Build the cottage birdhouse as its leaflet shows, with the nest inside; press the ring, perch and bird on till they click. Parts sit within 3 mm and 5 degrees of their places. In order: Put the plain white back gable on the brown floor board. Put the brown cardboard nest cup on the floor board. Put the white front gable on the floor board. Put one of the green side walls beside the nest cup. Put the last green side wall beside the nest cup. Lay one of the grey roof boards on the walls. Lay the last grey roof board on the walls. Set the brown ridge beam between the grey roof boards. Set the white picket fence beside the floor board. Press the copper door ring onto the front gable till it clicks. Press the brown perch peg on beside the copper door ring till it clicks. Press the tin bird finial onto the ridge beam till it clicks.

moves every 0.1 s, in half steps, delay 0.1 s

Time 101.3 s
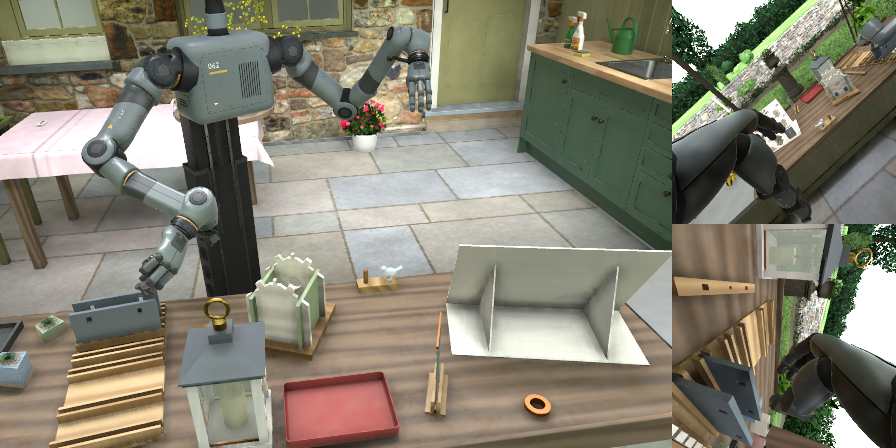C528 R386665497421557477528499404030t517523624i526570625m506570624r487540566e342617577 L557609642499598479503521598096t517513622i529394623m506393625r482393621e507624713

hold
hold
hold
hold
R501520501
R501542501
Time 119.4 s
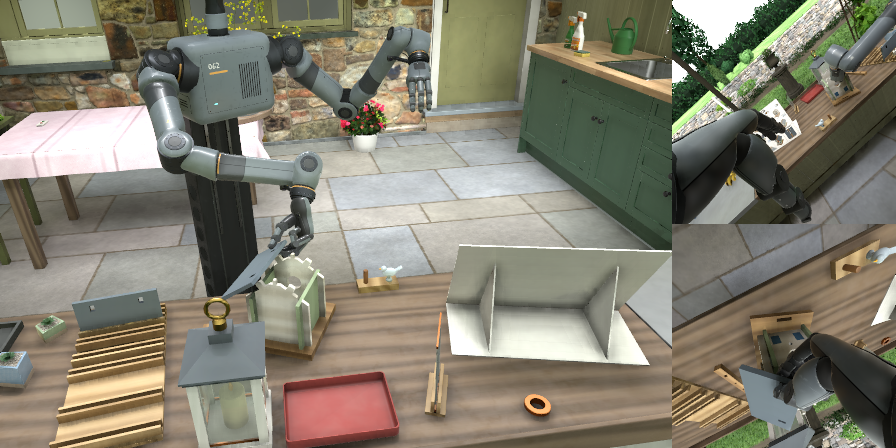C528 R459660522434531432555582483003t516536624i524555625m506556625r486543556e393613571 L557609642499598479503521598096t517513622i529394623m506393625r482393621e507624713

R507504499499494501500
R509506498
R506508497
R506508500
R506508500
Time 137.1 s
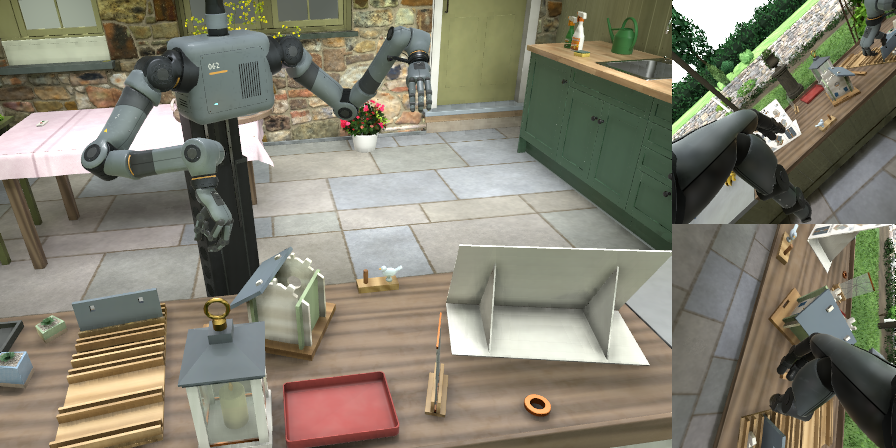C528 R411660534455589488583536458031t516523623i526570625m506570624r487540566e333623588 L557609642499598479503521598096t517513622i529394623m506393625r482393621e507624713

R390508463516540455500e451510586
R390510457516538455500e469510572
R390512449516540455500e485510555
R392512444517540457500e499512534
R394514440519540456500
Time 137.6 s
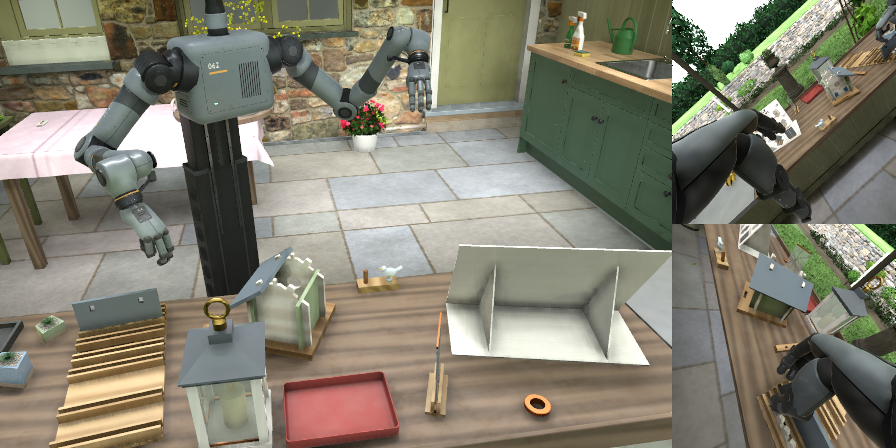C528 R382663524497599513572511432031t516523623i526570625m506570624r487540566e321625608 L557609642499598479503521598096t517513622i529394623m506393625r482393621e507624713

R397514438516540455500
R398514433516540455500
R401514433516538458500
R413512438514534462500
R429510449513528469500
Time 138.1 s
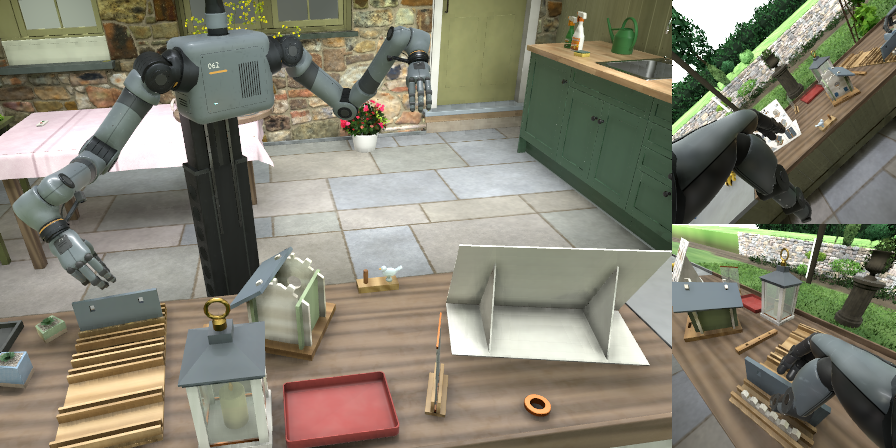C528 R355666506545587522544500410031t516523623i526570625m506570624r487540566e324626605 L557609642499598479503521598096t517513622i529394623m506393625r482393621e507624713

R449508462509522478500
R467506476505514485500
R484502488502508493500
hold
R499500501
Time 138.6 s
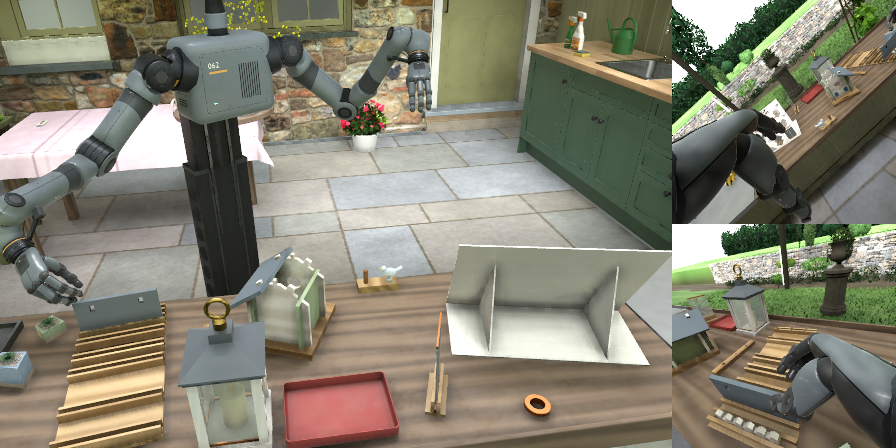C528 R344668496565574519528500404031t516523623i526570625m506570624r487540566e327623595 L557609641499598479503521598096t517513622i529394623m506393625r482393621e507624713

hold
hold
hold
R499524499
R497546500500502503500
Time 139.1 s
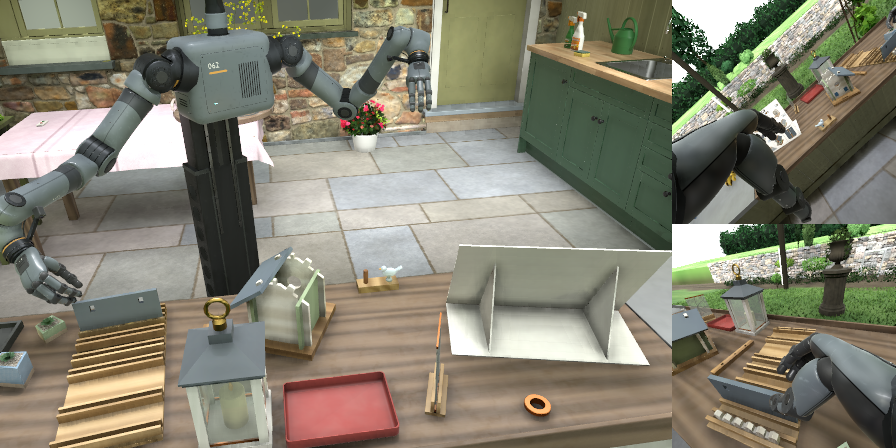C528 R344668496565574518527500404031t516523623i526570625m506570624r487540566e327623596 L557609642499598479503521598096t517513622i529394623m506393625r482393621e507624713

R499556499
R499556499
R500548500
R500536500
R499520501
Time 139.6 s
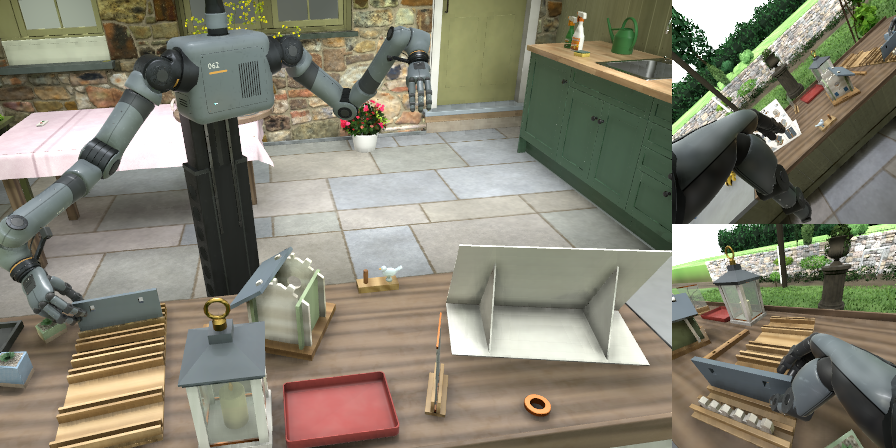C528 R343681496564575518526500404031t516523623i526570625m506570624r487540566e331624591 L557609641499598479503521598096t517513622i529394623m506393625r482393621e507624713

hold
hold
R500476500
R500452500
R500438500
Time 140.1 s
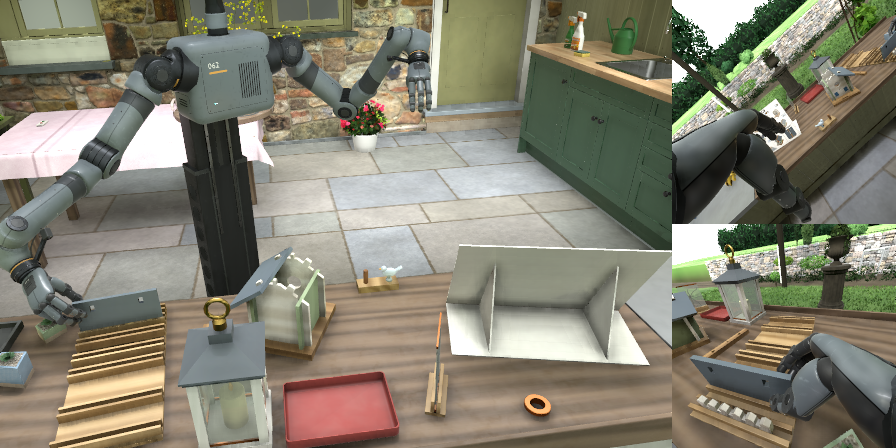C528 R343680496564575518526500404031t516523623i526570625m506570624r487540566e331624591 L557609641499598479503521598096t517513622i529394623m506393625r482393621e507624713

R501436501
R501438499
R500450497
R500470497
hold
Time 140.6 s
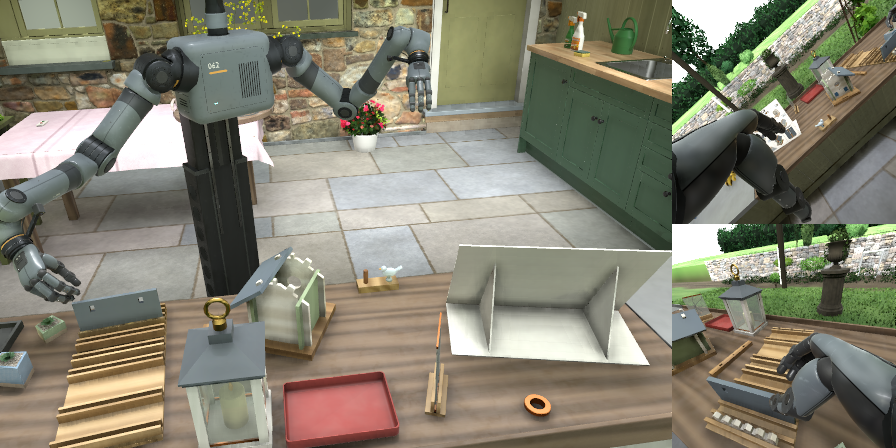C528 R343665496564575518526500404031t516523623i526570625m506570624r487540566e327623596 L557609642499598479503521598096t517513622i529394623m506393625r482393621e507624713

hold
hold
hold
R500520500
R501540501500500497500
R501548501
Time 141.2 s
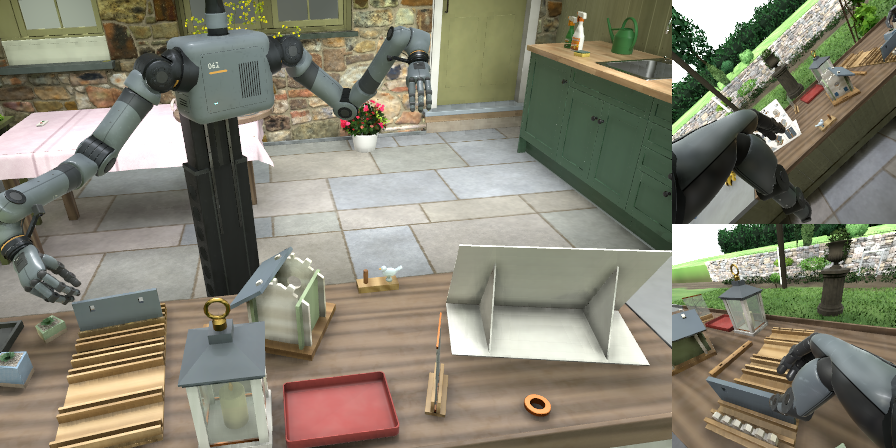C528 R343668496564575518527500404031t516523623i526570625m506570624r487540566e327623595 L557609642499598479503521598096t517513622i529394623m506393625r482393621e507624713

R500550500
R500550500
R501548501
R501538501
R500528500
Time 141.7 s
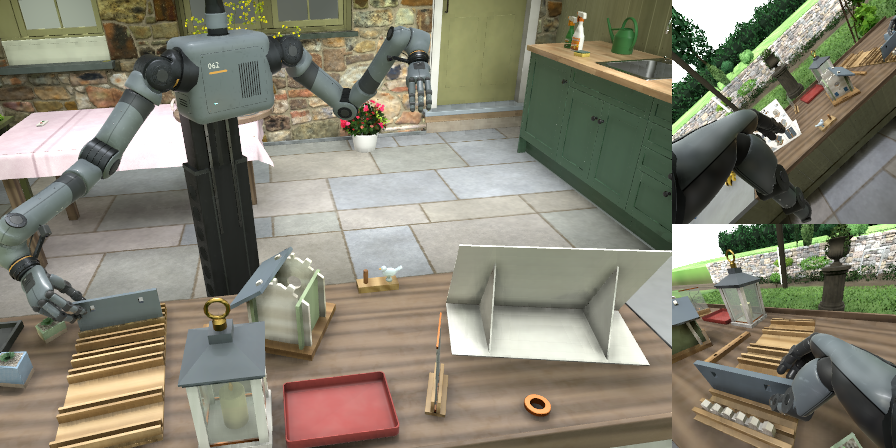C528 R344681496565574518527500404031t516523623i526570625m506570624r487540566e331624592 L557609642499598479503521598096t517513622i529394623m506393625r482393621e507624713

R500514500
hold
hold
hold
R500500500t500506500i500495500m500496500
hold
